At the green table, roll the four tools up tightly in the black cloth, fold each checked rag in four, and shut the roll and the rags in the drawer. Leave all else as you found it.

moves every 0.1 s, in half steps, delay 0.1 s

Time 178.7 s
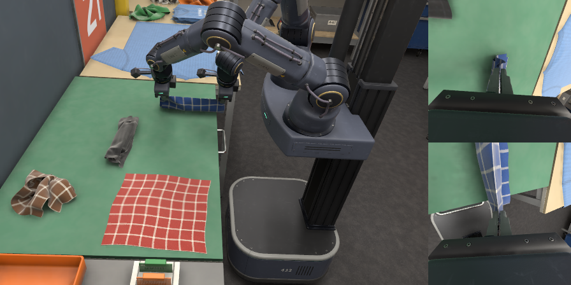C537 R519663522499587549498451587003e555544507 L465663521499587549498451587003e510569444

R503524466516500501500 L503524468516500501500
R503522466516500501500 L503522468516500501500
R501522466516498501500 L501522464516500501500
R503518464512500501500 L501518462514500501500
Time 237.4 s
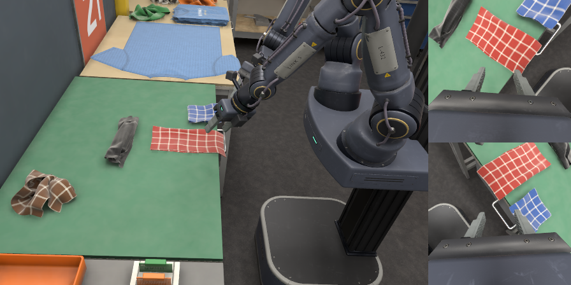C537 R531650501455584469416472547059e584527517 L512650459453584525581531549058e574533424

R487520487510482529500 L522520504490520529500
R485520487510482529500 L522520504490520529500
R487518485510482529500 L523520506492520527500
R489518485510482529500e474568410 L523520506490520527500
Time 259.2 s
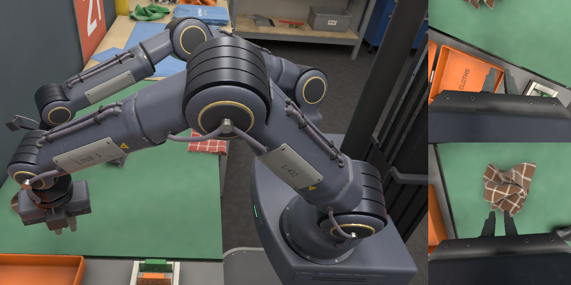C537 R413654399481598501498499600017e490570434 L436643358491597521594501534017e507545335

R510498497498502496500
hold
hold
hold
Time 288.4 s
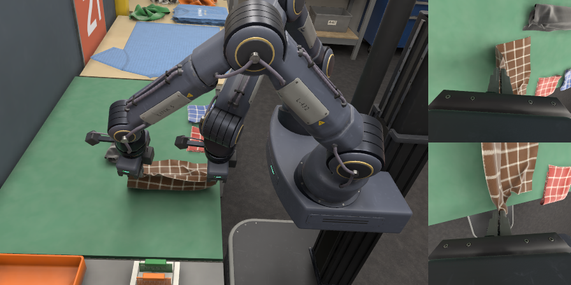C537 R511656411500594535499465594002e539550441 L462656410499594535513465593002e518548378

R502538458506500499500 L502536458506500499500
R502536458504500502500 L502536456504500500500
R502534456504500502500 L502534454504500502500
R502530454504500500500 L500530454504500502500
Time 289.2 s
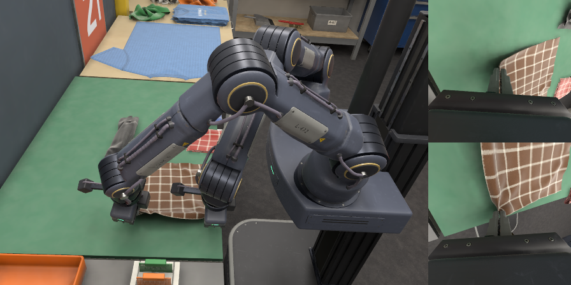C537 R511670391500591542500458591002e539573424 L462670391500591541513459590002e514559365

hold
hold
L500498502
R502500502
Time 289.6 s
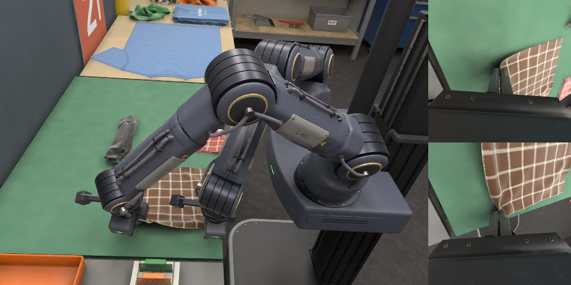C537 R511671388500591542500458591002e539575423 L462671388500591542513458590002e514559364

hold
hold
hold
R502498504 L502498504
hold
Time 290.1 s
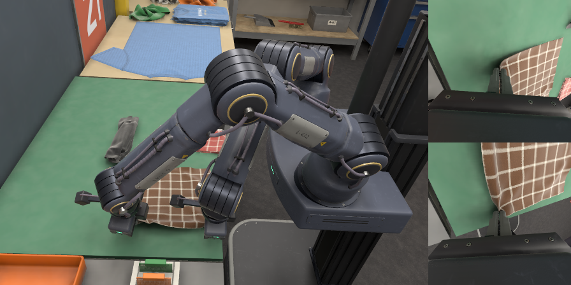C537 R511672388500591542500458591002e539575423 L462672388500591542513458590002e514560364

hold
R502500502
hold
R502500502500500500528 L502498502500500500528
R502498502
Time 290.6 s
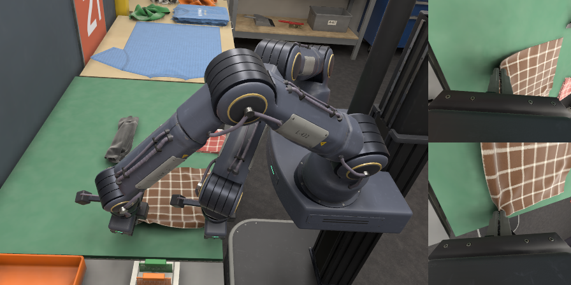C537 R511672388500591542500458591002e539575423 L462672388500591542513458590002e514559364

hold
hold
hold
hold
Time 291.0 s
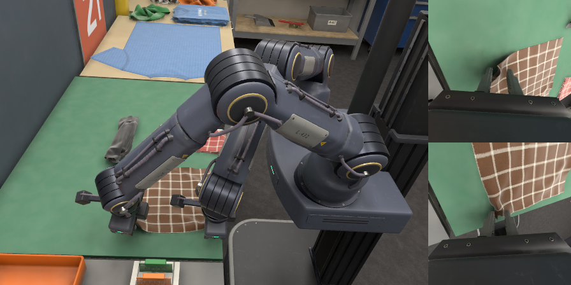C537 R511672388500591542500458591030e539575423 L462672388500591542513458590030e514559364

hold
hold
R502488496 L499488494
R503470484498498500500 L499470484498500502500
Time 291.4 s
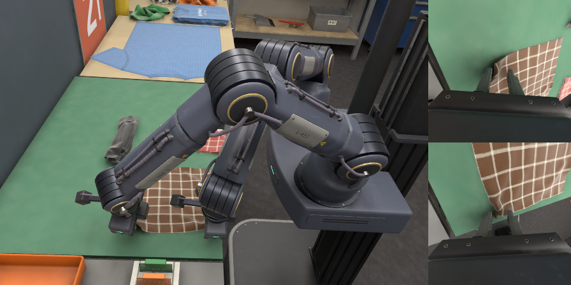C537 R511672388500591542500458591030e540575423 L462672388500591542513458590030e514559364

R504454480492498499500 L496456478494500502500
R503446488486500499500 L497450488488498501500
R500442502480500500500 L496446500484496499500
R499444514478500500500 L497446510482494498500
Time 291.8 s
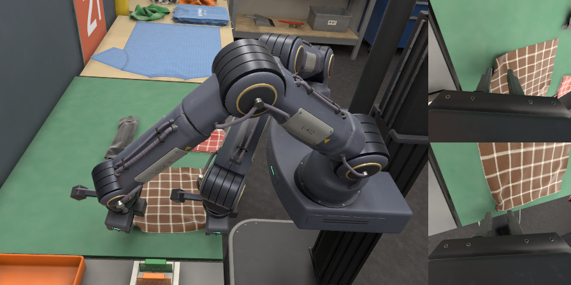C537 R512663385500593536499464593030e540566427 L461663385499593537512463592030e518552367

R500452524480500500500 L498452518480494498500
R499460534482500500500 L496458528480494498500
R500474544484500499500 L495470537482496498500
R498484552484500499500 L496480545484496499500
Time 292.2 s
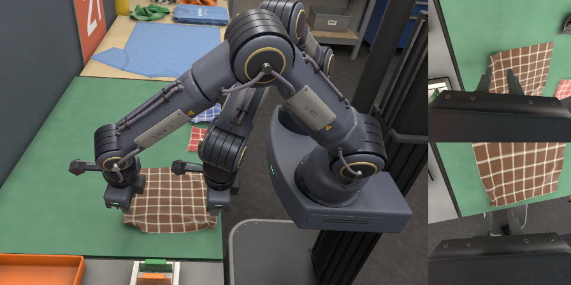C537 R511654390500597523499477597030e539552438 L460654389499597524508476597030e521546377

R499492558484500499500 L496490550484494499500
R499496562486500499500 L497494556484494499500
R499498562486500501500 L495498559484494499500
R499498562486500501500 L495498557484494499500
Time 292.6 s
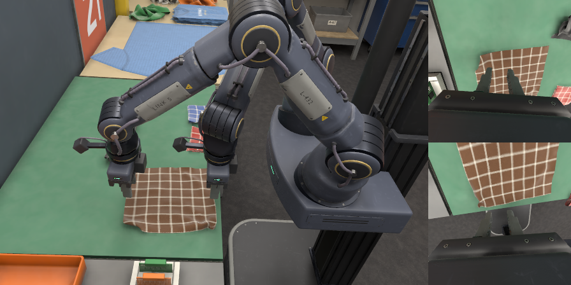C537 R511652402500599512499488599030e538543450 L459652399499599513504487599030e521545389

R499498562484500499500 L495498557484494499500
R497498564484500499500 L497498558484496499500
R498498548488500499500 L498500546488496499500
R502498526 L500498524
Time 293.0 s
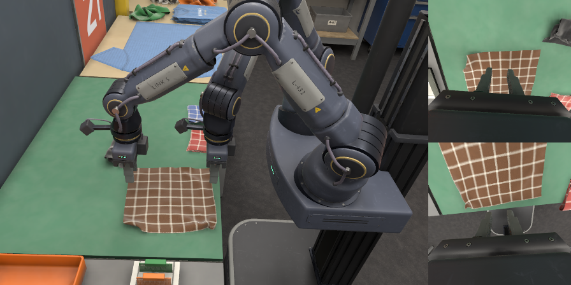C537 R510652415500600501499499600030e536537463 L458652411500600502501498600030e520547402

hold
hold
hold
hold
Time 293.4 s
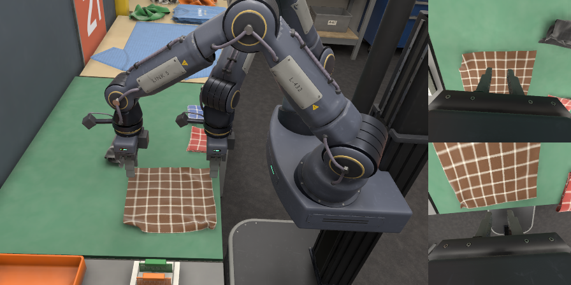C537 R510652416500600500499500600030e536537464 L457652412500600501500499600030e520547402

hold
R500498500
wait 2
R502500500
hold
R502504500500500502515 L500502500498500500515
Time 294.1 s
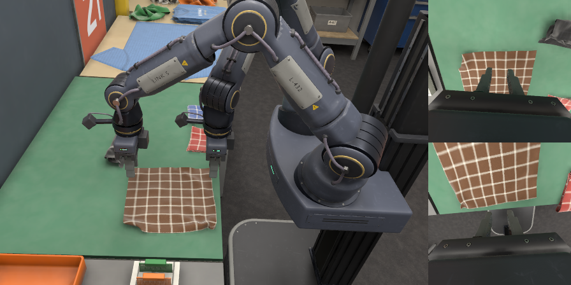C537 R510652416500600500499500600030e536537464 L457652412500600501500499600030e520547402

R500524496500498502500 L500524496498498500500
R497548492500496500500 L498548494500496500500
R495560490500496500500 L497562490500494500500
R497564490500494500500 L497564490500494500500
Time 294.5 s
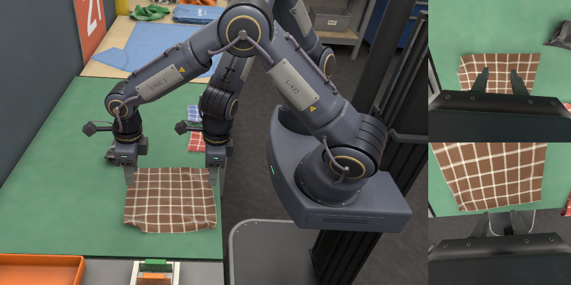C537 R509660415500600500497500600045e533541459 L457660411500600500497500600045e517551403

R497562490500494502500 L499562490498494500500
R497558492500494502500 L497556492500494500500
R500536496 L498536494
R502512498 L500512498500498502500
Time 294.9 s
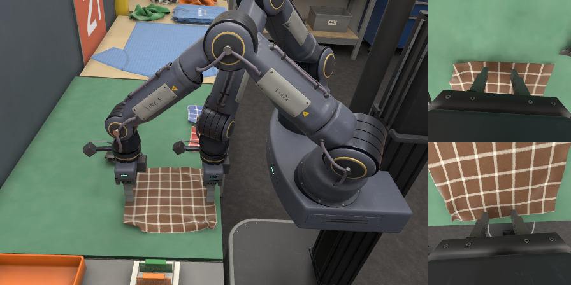C537 R509672413500600501493499600045e529548452 L456672409501600500493500600045e512558403

hold
hold
R498506502498500498500 L502506502
R498512504 L504512502500498498500
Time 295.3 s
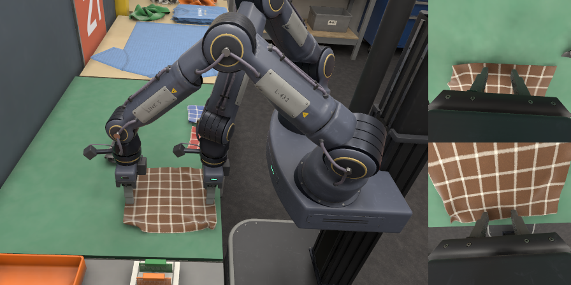C537 R508672413500600500493500600045e529549452 L456672409499600500493500600045e512558404

R498510504 L504512502
hold
hold
hold
R502500502
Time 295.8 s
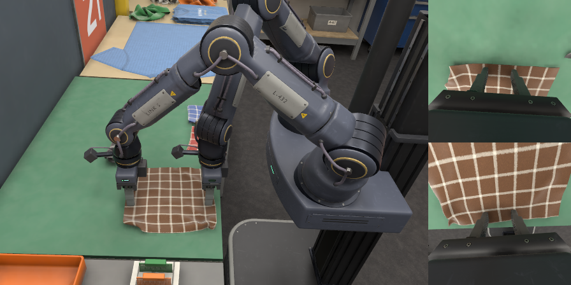C537 R508674413500600500493500600045e528550452 L456674409501600500492500600045e511559404

R502502502 L500500500
R502504500 L500502500
R502506500 L502502500
R502506500 L502502502
hold
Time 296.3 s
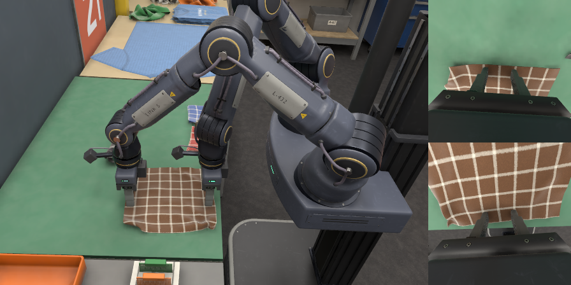C537 R508674413500600500493500600045e528550452 L456674409500600500492500600045e511560404

hold
L502502500
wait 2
R502504500500500500490 L502502502500500500490
R502504500500500500490 L502502502500500500490
R502504500498500500490 L502504502500500500490
hold
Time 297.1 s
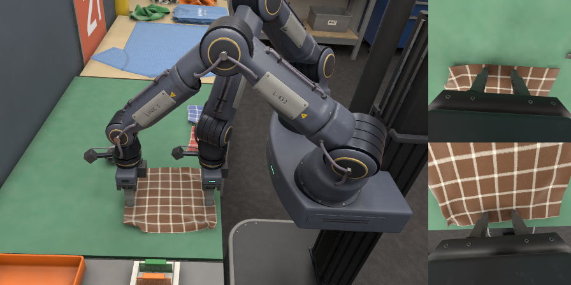C537 R508674413500600500493500600045e528550452 L456674409500600500492500600036e511560404

L502502500500500500490
R502504500500500500490 L502502498500500500490
R502504500500500500490 L502502498498500500490
R502504500500500500490 L502502500498500500490
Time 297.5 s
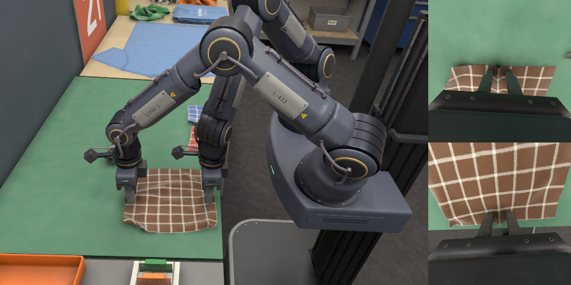C537 R508674414500600500493500600027e528550452 L456674409500600500492500600017e511560404

R502502500498500500490 L502504500500500500491
R502504500498500500490 L504502500500500500492
R502504500500500500490 L504502498500500500495
R502504500500500500491
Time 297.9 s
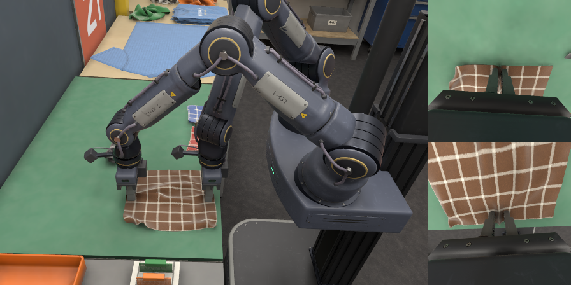C537 R508674414500600500493500600014e528550452 L456674409500600500492500600007e511559404

R502504498500500500493 L502504500
R502504500
hold
R502504502500500500495
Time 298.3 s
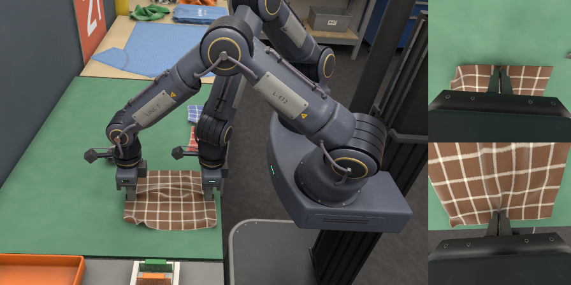C537 R508674413500600500493500600004e528550452 L456674409500600500492500600003e511560404

L502502500
hold
hold
L502504500
hold
hold
L502502500
R502506502
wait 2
R504486504 L504484506500502500500
R505466508500502500500 L505464512
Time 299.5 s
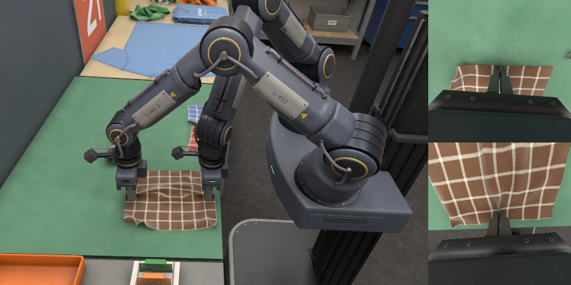C537 R508674413500600500493500600003e528550452 L456674409500600500493500600003e511559404

R507450509 L505448516500504500500
R509448509500504500500 L507448515498504500500
R511448509500504500500 L509448515500504500500
R513452509500504500500 L511452515500504500500
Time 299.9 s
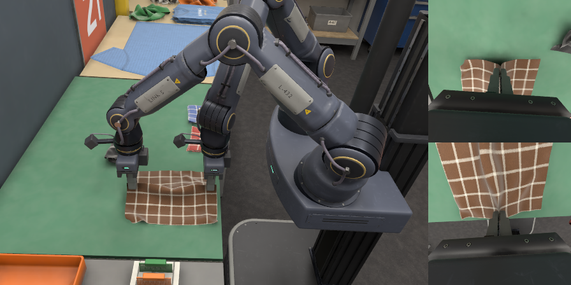C537 R509664415500600500495500600003e532543457 L457663412500600500495500600003e516553404

R515452511500504500500 L515452517500504500500
R517452511 L517452517500504500500
R517452513500502500500 L517452517500504500500
R519454512500504500500 L519454516
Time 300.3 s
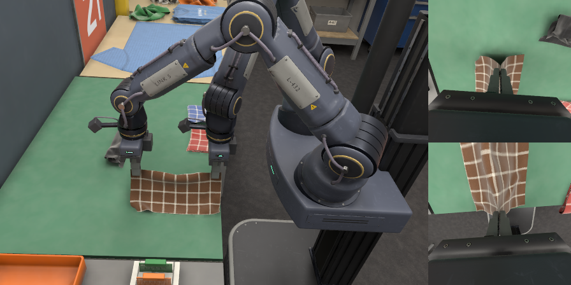C537 R512654417500600500497500600003e537537463 L460654415500600500498500600003e521546404

R521454512 L521454516
R525456510 L523454516500502500500
R527456510 L525456516
R525460510 L525458514
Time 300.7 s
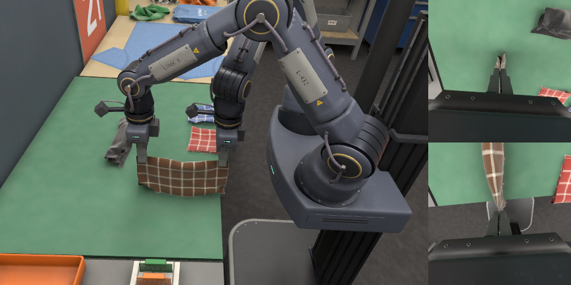C537 R517645419500600500499500600003e543531469 L465645419500600500499500600003e527540404

R517476509 L519474506
R508490503
L502500500
hold
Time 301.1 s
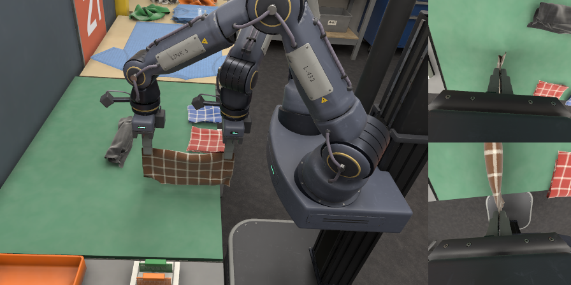C537 R519642420500600500499500600003e545529471 L467642420500600500499500600003e530538404

hold
hold
hold
hold
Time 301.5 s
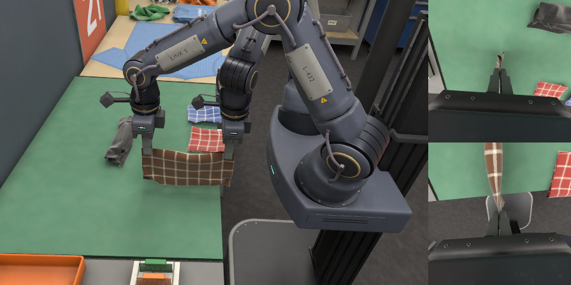C537 R519642420500600500499500600003e545529471 L467642420500600500499500600003e530538404

hold
hold
hold
hold
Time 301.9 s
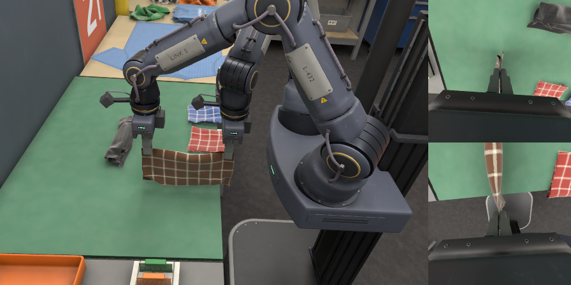C537 R519642420500600500499500600003e545529471 L467642420500600500499500600003e530538404

hold
hold
hold
hold
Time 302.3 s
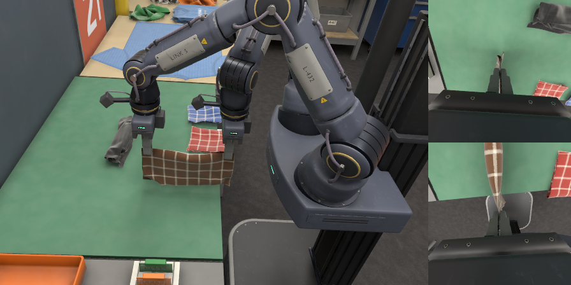C537 R519642420500600500499500600003e545529471 L467642420500600500499500600003e530538404

hold
R502500520 L502498522
R502500542 L502500544
R501500554 L501500558
R501500554500502500500 L501500556
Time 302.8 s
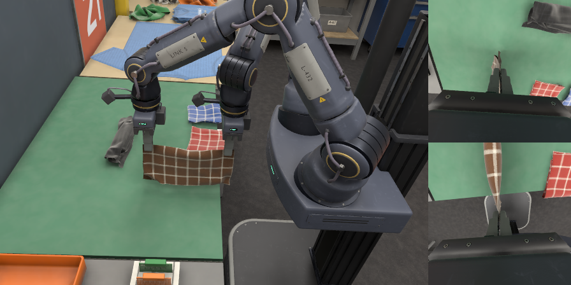C537 R519642427500600499499501600003e546528475 L467642427500600500499500600003e529540408

R501500554 L501500554
R501500554 L503500554
R501500554 L503502554
R500500552502500502500 L503502554
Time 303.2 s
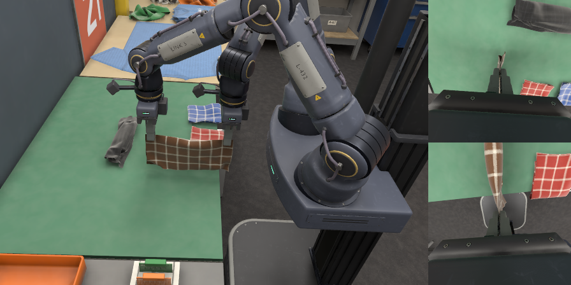C537 R519642438500600499499501600003e548526483 L467642438500600500499500600003e529542414

R500500552 L501500554
R500500552 L501500554
R500500552 L500500552
R502502550 L502502550
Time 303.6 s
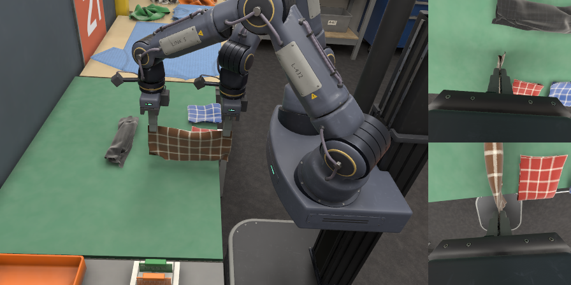C537 R518642449500600500499500600003e550525490 L467643449500600500499500600003e528545420

R503500532 L501500530
L503498512
hold
R502500498 L502498498
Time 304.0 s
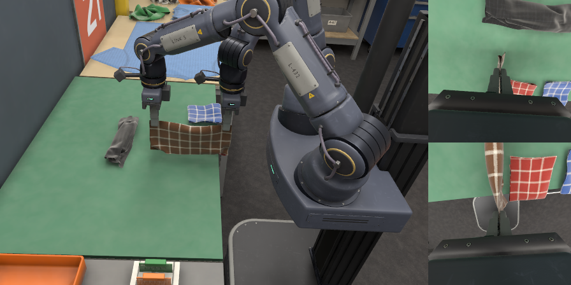C537 R519643453500600500499500600003e551524492 L467643453500600500499500600003e528546422

hold
hold
hold
hold
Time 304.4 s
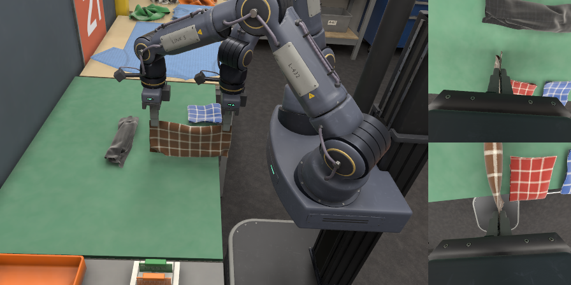C537 R519643453500600501499499600003e551524492 L466643453500600500499500600003e528546422

hold
hold
hold
hold
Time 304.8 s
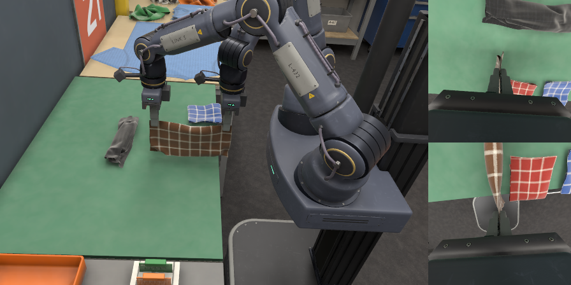C537 R519643453500600500499499600003e551524492 L466643453500600500499500600003e528546422

hold
hold
hold
hold
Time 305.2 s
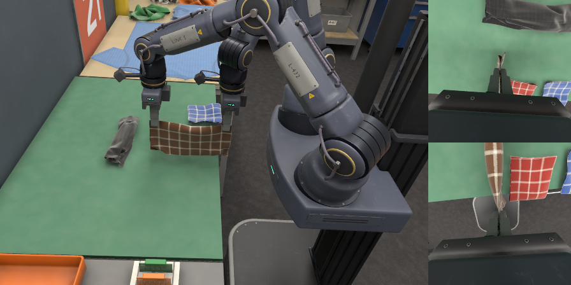C537 R519643453500600500499500600003e551524492 L466643453500600500499500600003e528546422

hold
hold
R504514498514502499500 L504514498514500499500
R506530496528502500500 L503530494528500500500
